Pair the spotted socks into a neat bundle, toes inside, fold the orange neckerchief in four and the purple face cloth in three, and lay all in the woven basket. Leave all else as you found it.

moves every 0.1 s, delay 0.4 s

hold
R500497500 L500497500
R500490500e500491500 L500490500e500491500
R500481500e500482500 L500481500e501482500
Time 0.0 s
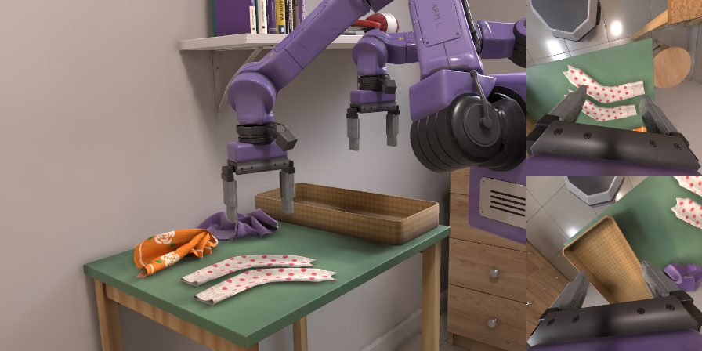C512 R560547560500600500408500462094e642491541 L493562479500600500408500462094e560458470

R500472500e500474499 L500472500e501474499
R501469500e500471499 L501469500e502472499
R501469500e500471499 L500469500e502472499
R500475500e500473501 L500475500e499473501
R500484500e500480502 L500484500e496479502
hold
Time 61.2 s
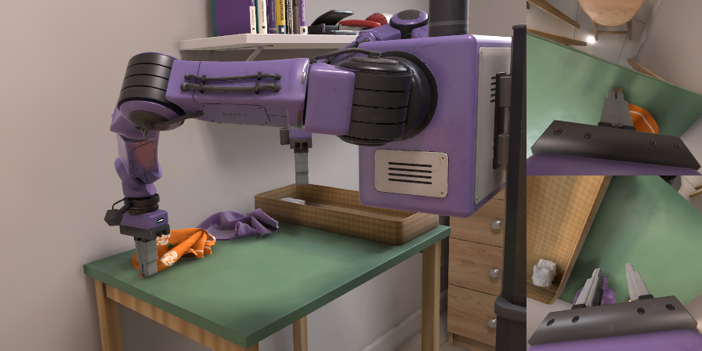C512 R517563551500600499493499400041e588481587 L435598510500600500418500558002e459505440

R486506482500485500500 L549497450500480499500e509485451
R484506481500485500500 L550501449499480499500e510491451
R483506481500485500500 L550502449499481499500
R485506482500486500500e477508493 L546503452499482499500
R485505484500488500500e481510495 L541503458500484499500
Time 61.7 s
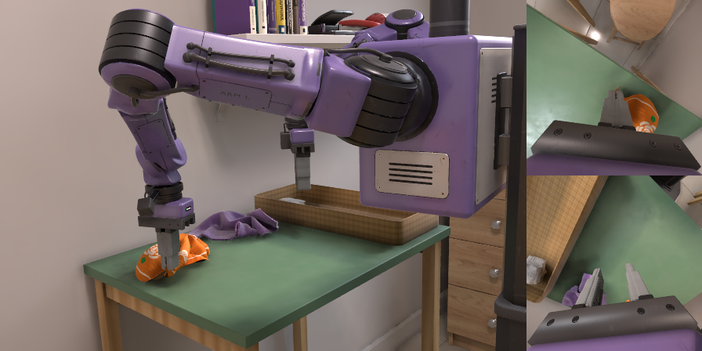C512 R516565544501600500503500400041e584481586 L450589492500600500407499536002e459493421

R488504487500490501500e485507495 L532502467500487499500
R491503490500493501500 L525501476500491500500
L515500486499494500500
R498501498500498500500 L508500493
hold
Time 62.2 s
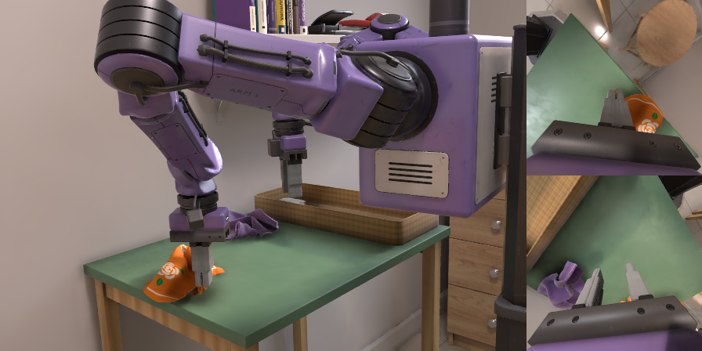C512 R509567538501600500523500403041e574483583 L468590472500600500401500512002e463491402

hold
hold
hold
R491506491500503500500
R480512481500506500497
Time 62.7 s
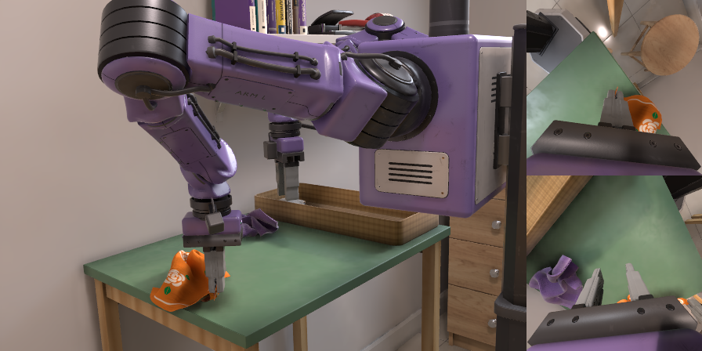C512 R508568536500600500527500404041e571484582 L473590467500600500400500505002e465492396

R467518470500510500500e460509474
R457519462500514500497e453512466
R451518456500517501500e450514458
R449517452500518501497e451515451
R449519452500519501500e454519447
R450523453499518501500e458526446
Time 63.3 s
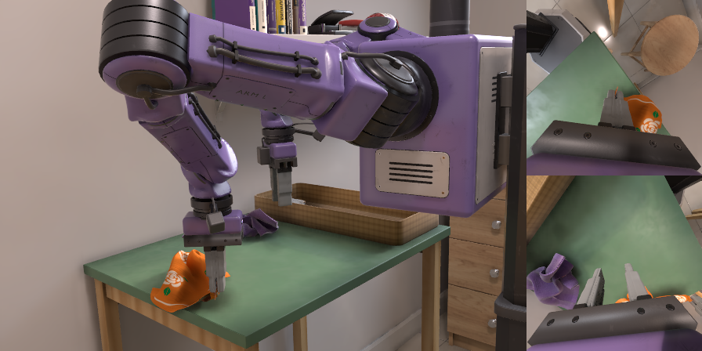C512 R503571531501600500522500403038e564485578 L473590467500600499400500505002e465492396

R455530459499514501500e465530449
R462535465e473535456
R472533474500504502500
R480528482
R488518490
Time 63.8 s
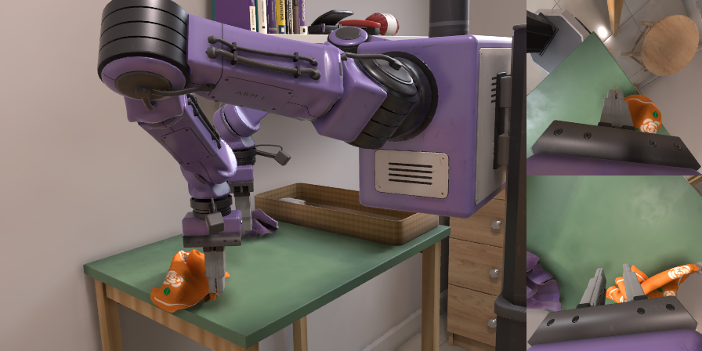C512 R482579514502600500498500400032e544492559 L473590467500600500400500505002e465492396

R494509495500501501500
R498503499
hold
hold
hold
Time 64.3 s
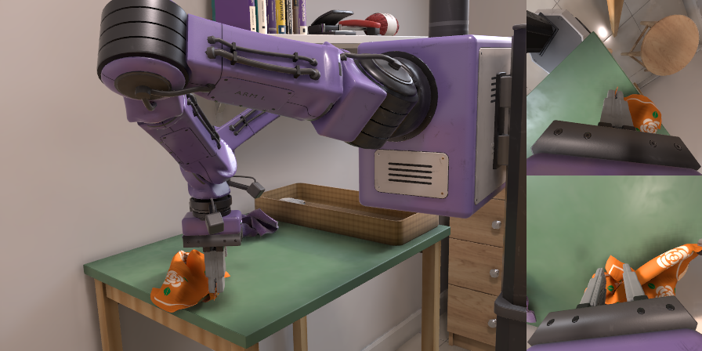C512 R470591504501600500490500400032e535504545 L473590467500600500400500505002e465492396

R501508501
R502516502
R502520502
R501518501
R500515501
R501513501
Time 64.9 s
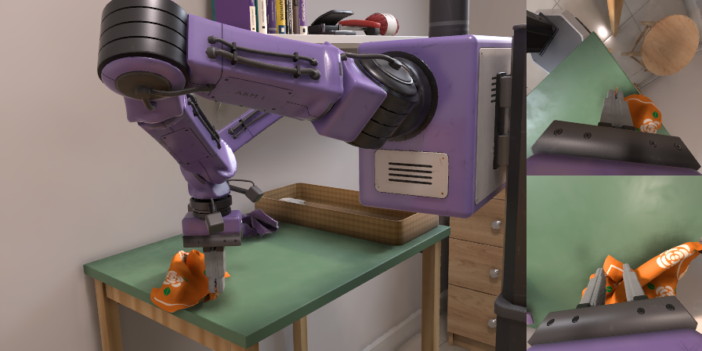C512 R469592503500600500489500401032e535505544 L473590467500600500400500505002e465492396

R501509500
R501505500500500500492
R500505499
R500505498500500499492 L499501500
hold
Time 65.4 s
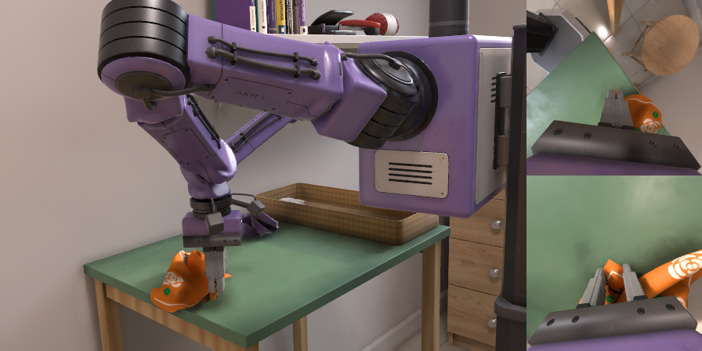C512 R470599504500600500489500401032e535508543 L473590467500600500400500505002e465492396

R500505498500500500492
hold
R501505499499499500496
hold
R501505499499500499497
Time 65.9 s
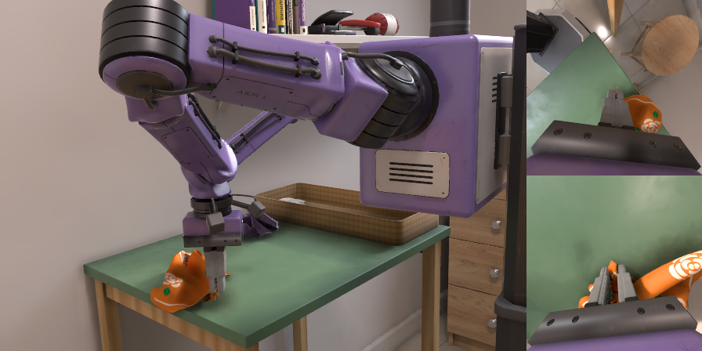C512 R470599504500600500489500401017e535508543 L473590467500600500400500505002e465492396

R501505499500500499500e500507501
hold
hold
hold
hold
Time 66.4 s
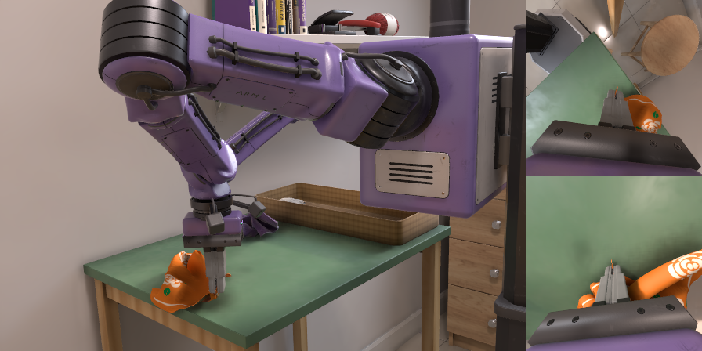C512 R470599503500600500490500401002e535508543 L473590467500600500400500505002e465492396

hold
R504492502 L500489501
R507478504 L501477501500501500500
R511459507 L503462502
R516445509e513460523 L505453503500503500500e512489484
R523439512500499500500e518456528 L507448505500506500500
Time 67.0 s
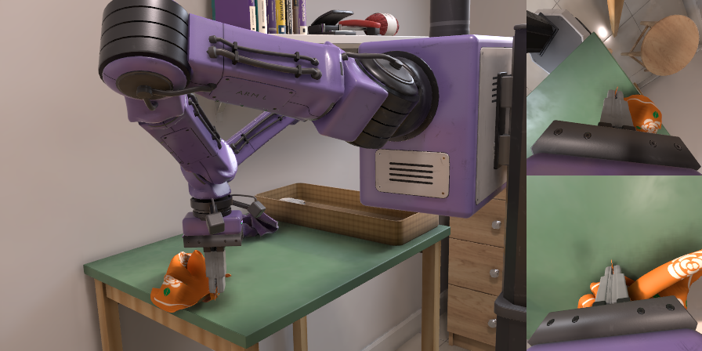C512 R470599503500600500490500401002e535509543 L473590467500600500400500505002e465492396

R528438515500498500500e523455530 L507447506500510500500
R532440518500497499500e528455531 L507449508500515499500
R536441519500497499500e532457531 L507451509499519499500
R540443520500496499500e536460530 L507452511499521500500
R543444519500496499500e540462529 L507453513500522500500
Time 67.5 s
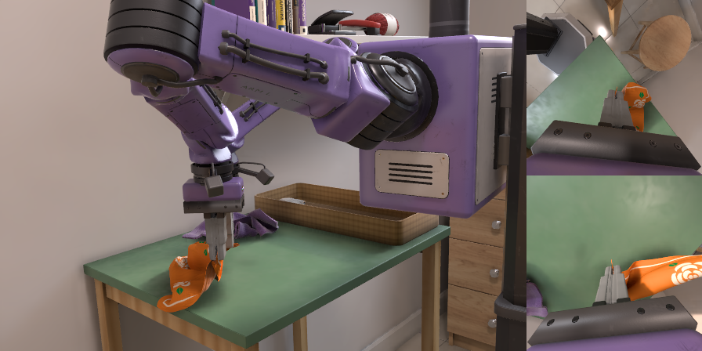C512 R476582506499600500490500400002e539497550 L474574468500600500400500509002e469488391

R545446518500496499500e542466527 L507454514500521500500
R546446517500496499500e545468525 L507455515500521500500
R546447516e546471522 L506455517500520500500
R547448515500497499500e548473519 L506456518500520500500
R546450514500497499500e548477517 L506458518500519499500
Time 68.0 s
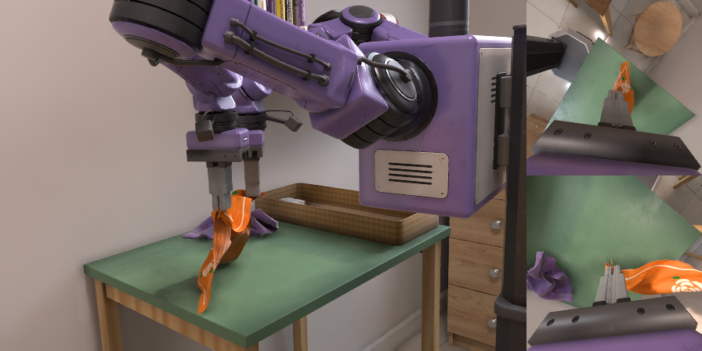C512 R491558514499600499495499400002e552480563 L477554472500600500406500535002e472481390

R546454512500496499500e547481514 L507463515500518499500
R543467504e539486510 L511474508500515500500
R538484497e528491506 L514488500500511500500
R525505495e512499505 L511507497
R510521499 L503522500
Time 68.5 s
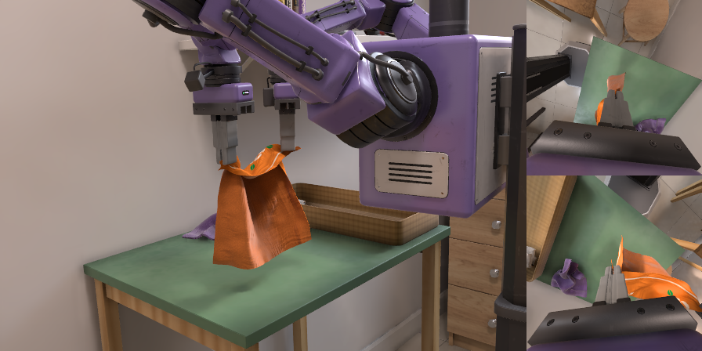C512 R510537519499600499499499400002e572468571 L480536479500600500420500560002e474473395

R492530510 L490531509
R479533520 L478533520
R471534527e483522509 L470534527
R468535530e482525509 L467535530
R467538531e481528509 L466538531
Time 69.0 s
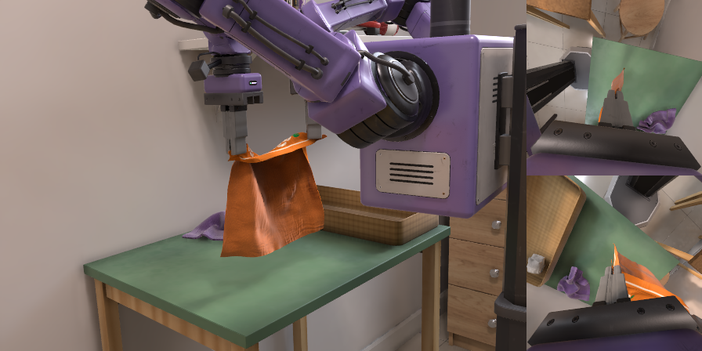C512 R521535519500600500501500400002e582465575 L483535479500600500428500569002e475471397

R465541532e481529507 L465541531
R464541533e481530506 L463542533
R462540535e480530504 L462541534
R460536537e480530502 L460537536
R459533538e480529500 L459533538
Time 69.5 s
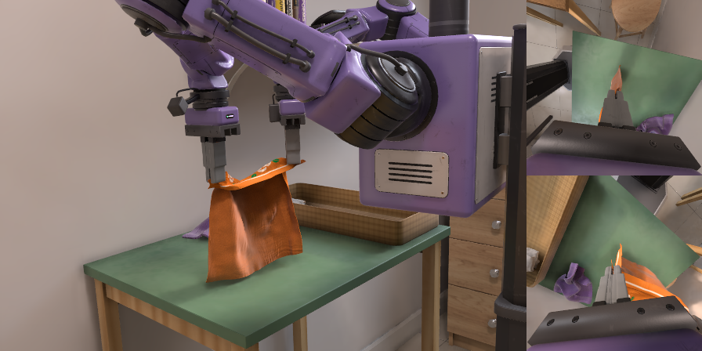C512 R510549530501600499501499400002e576473578 L472549491501600499428501569002e469473408

R459528538e480527497 L459528537
R461523536e481525496 L460523535
R468518530e484520495 L467518530
R475513523501499501500e487515495 L474513523
R485507514e491509496 L485507514
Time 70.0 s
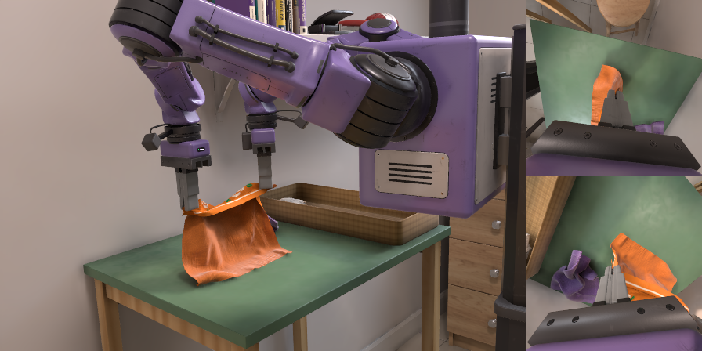C512 R494565545501600499501499400002e567485580 L457565506501600499428502569002e463481425

Re495505498 L492503507
hold
hold
hold
hold
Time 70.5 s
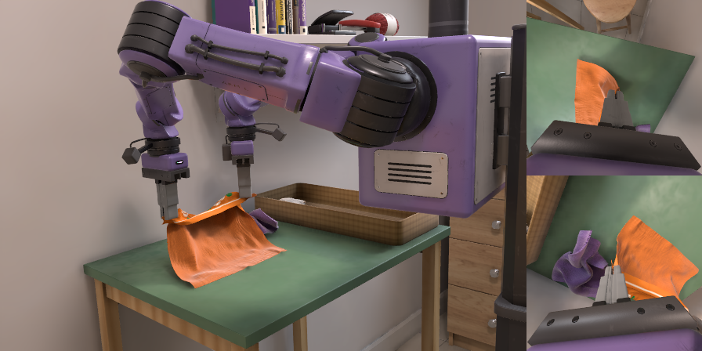C512 R483571555501600499502499400002e561493578 L446571516501600499428501569002e462488438

R508506492499500499500 L508505491498500498500
R518512483 L516512481497500496500
R526520475498500498500 L523520472495500495500
R529525472497500497500e505506505 L526525469494500494500e496506486
R529530472497500497500e502511505 L526530469493501493500e496510488
R528533474497500497500 L524533471493500493500e495514491
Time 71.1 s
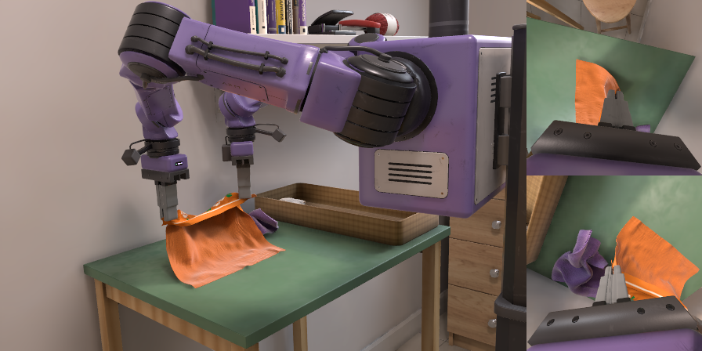C512 R484572555501600499502499400002e561494578 L446572515501600499428502569002e461488439

R525534477498500497500 L522534474494500493500
R523534479498500497500 L520534477495500494500
R517531484498500498500 L515531482496500495500
R511528489 L510528488
R504525497499500499500e497516500 L503525496498500498500
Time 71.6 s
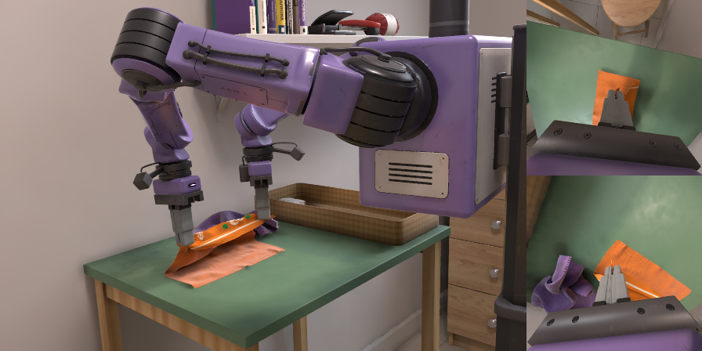C512 R494582544504600496502496400002e563496580 L455582504509599491428512569002e460491434

R499521502 L498521501
R498515504 L497514502
hold
L499503500
hold
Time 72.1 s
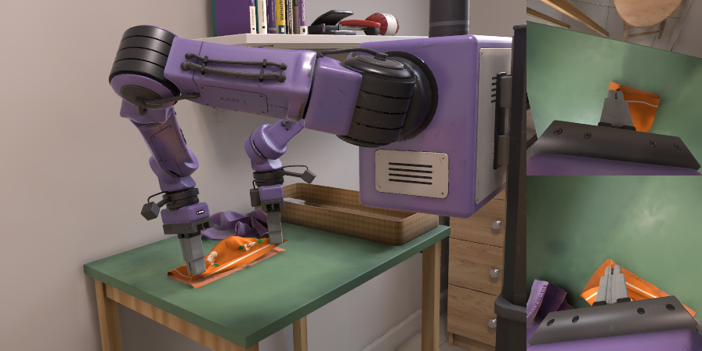C512 R500595538506600494502493400002e561501580 L460595497515598486429521568002e459496434

hold
hold
R493489506502500502500 L494489505503501504500
R487478512503500503500 L487479511507501509500
R479469519505500505500 L480470518510500512500
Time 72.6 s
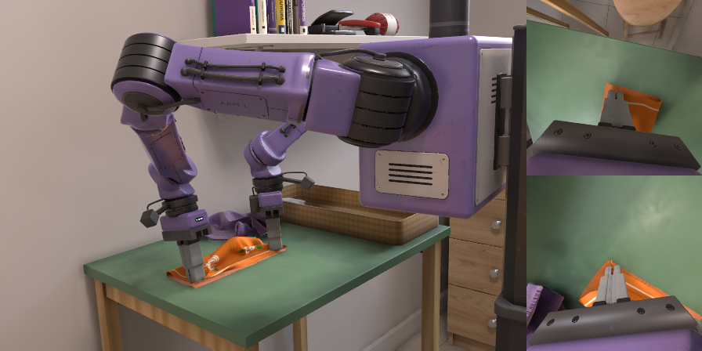C512 R500598538506600493502493400002e560504580 L460598498515598486429521567002e458499436

R475469523505500505500e502486499 L475468523511500513500e502485491
R469475528504500504500e498494497 L469475528509500510500e501494502
R465486532e493504495 L464485532e501503516
R465500532e489512493 L464500532e501513527
R468511529e487518491 L468511529e501519530
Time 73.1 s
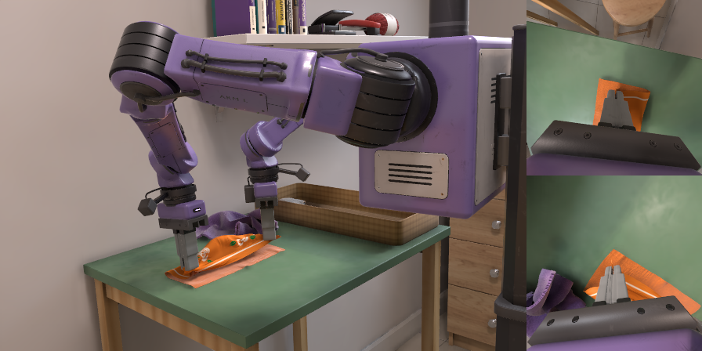C512 R496593541504600496502496400002e561501580 L457593501509599492429512569002e459495434

R475518524 L475518523
R482518517 L482518516
R490513510 L489513509
R495507505
hold
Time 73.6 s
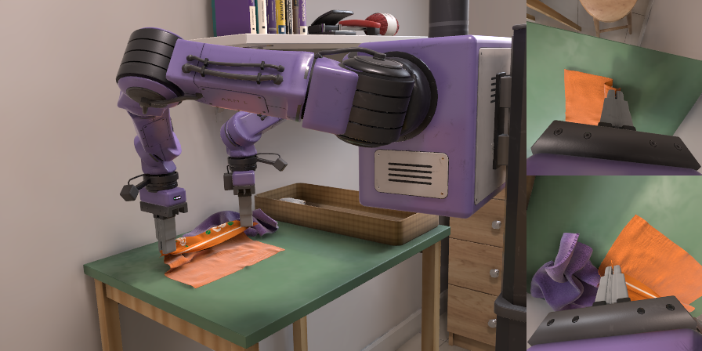C512 R484588554501600499502499400002e558502578 L444588513501600500428501569002e460497440

hold
hold
R501499500500500500528 L500499500500500500528
R501496500 L500496500
R501485500 L500485500
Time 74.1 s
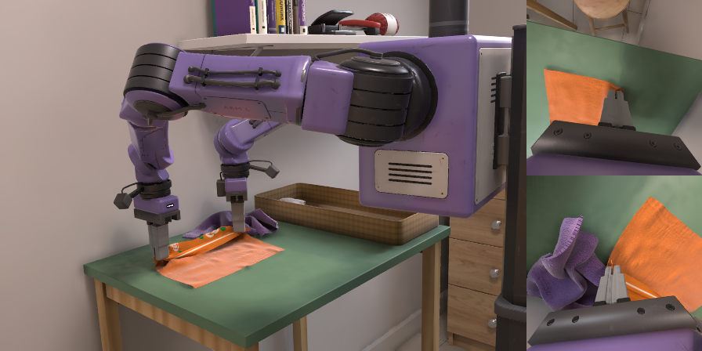C512 R479593558500600499502499400002e555507576 L439593518500600500428500569002e460501445

R502475498500499500500 L502475499
R509473492500491500500e508485506 L509473491
R518479485500481500500e513487510 L518479483
R525488479500470500500e516494513 L524488476
R528495477500464500500e514498512 L527496474
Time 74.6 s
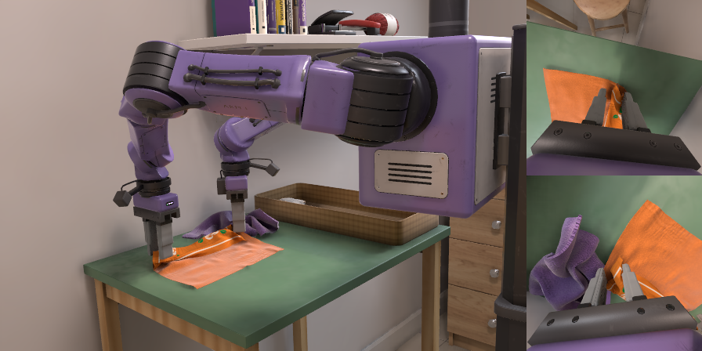C512 R479591558500600499502499400030e555506576 L439590518500600500428500569030e460501445

R528501477500460500500e513502511 L527501474
R527504478500460499500e511505509 L526504475499499499500e499495476
R528510477500465499500e511507509 L526510474
R529516477500472500500e508509507 L527515473
R526519478500481500500e504509504 L525519475500500500500
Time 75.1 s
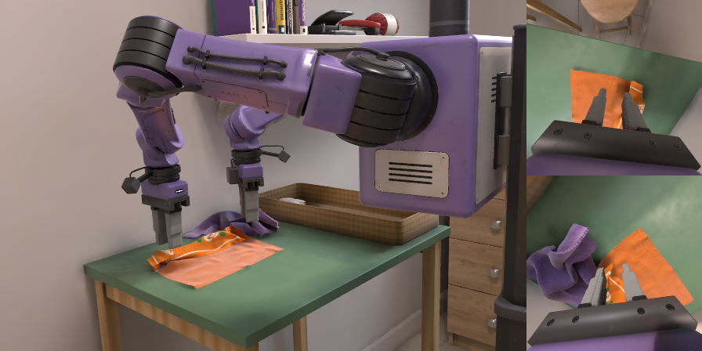C512 R487584552500600500535500406030e560501580 L447584510500600500428500569030e460493436

R521519483500489500500e503508503 L520519480
R514514489 L513514488
R507508495500498500500
L503503498
hold
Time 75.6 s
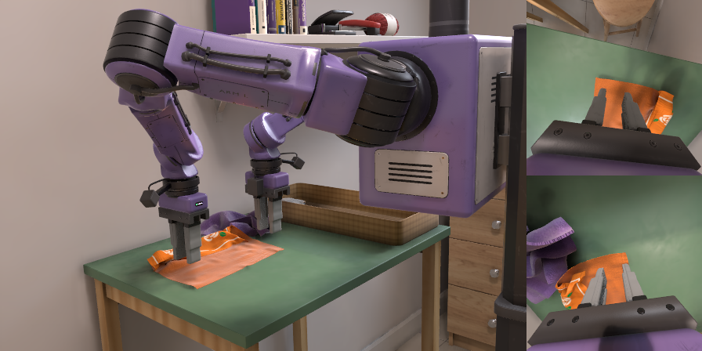C512 R497589542500600500570500429030e564504583 L457589499500600500427500569030e459492427

hold
hold
R498508502500497500500 L501508498500497500500
R497516503500495500500 L503516496500495500500
R497520504500495500500 L503520495500495500500
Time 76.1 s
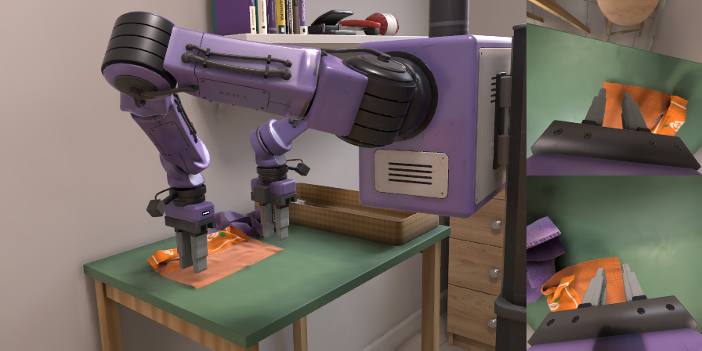C512 R500592540500600500572500431030e565505583 L459592497500600500428500569030e459493425

R498518503500496500500 L502518496500496500500
R499515502500498500500 L501515498
R500513501 L501513499
R500509500
hold
hold
